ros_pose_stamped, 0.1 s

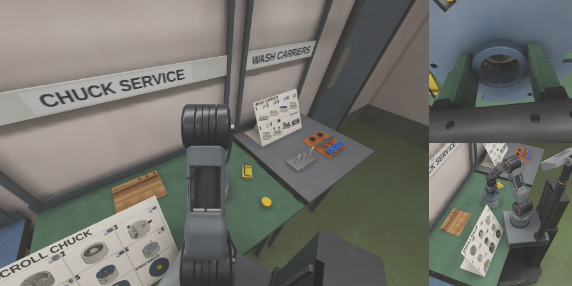R 247 -329 113, -1 0 -100, 81 59 -1, 55. Base. Head -59 41. Camera -17 94 765, 39 -65 -65, -86 -51 0
pose: {position: {x: 0.2475, y: -0.3287, z: 0.1133}, orientation: {x: -0.455, y: -0.891, z: 0.001, w: 0.004}}
gripper: {position: 0.0554}
base: {forward: 0.0000, left: 0.0000, turn_left: 0.000}
head: {pan: -1.035, tilt: 0.713}

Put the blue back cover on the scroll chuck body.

pose: {position: {x: 0.2476, y: -0.3292, z: 0.1066}, orientation: {x: -0.454, y: -0.891, z: 0.001, w: 0.004}}
gripper: {position: 0.0455}
